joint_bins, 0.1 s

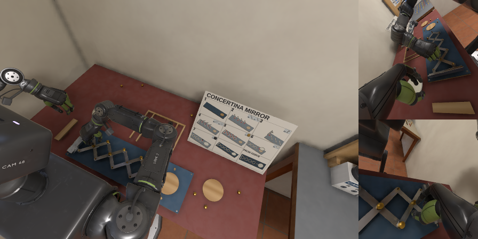R joints 70 -7 -90 84 103 -67 -61, 251 190 55, -3 3 -100, -81 58 4, 9, tips 15 29 125, 15 63 126, 6 44 74, -10 40 66, -21 39 59. L joints 87 104 -89 122 121 -66 -59, 294 360 160, 1 0 -100, -35 94 -1, 22, tips 15 -29 124, 24 -65 125, 6 -66 125, -10 -40 66, -22 -39 60. Torso joints 453. Base. Camera 77 -300 838, 52 18 -84, 41 -91 6

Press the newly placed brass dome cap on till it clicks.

127 128 128 126 128 128 127 25 128 128 128 128 128 128 128 128 128 128 128 128 128 128 128 128 128 128 128 128 128 128 57 128 128 128 128 128 128 128 128 128 128 128 128 128 128 128 128 128 128 128
